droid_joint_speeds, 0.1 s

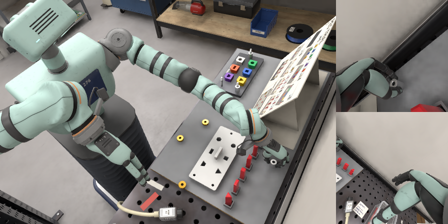R joints 133 62 -89 97 -114 95 -144, 525 -111 367, 0 0 -100, 100 0 0, 81, tips 13 -10 103, 18 89 104, 3 89 105. L joints 69 28 -25 50 47 -82 59, 728 245 39, 0 1 -100, -97 -26 0, 16, tips 13 -24 104, 18 -52 106, 3 -52 105. Torso joints 222. Base. Camera 823 -190 866, -51 38 -78, 75 64 -18

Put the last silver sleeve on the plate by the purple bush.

[0.00, 0.00, 0.00, 0.00, 0.00, 0.00, 0.00, 0.00, 0.000, 0.000, 0.000, 0.000, 0.000, 0.000, 0.000, 0.000, 0.000, 0.02, 0.01, 0.03, 0.05, 0.04, -0.10, 0.03, 1.00, 0.004, -0.061, -0.014, -0.004, 0.027, -0.012, 0.000, 0.022, -0.005, 0.000, 0.000, 0.000, 0.00]
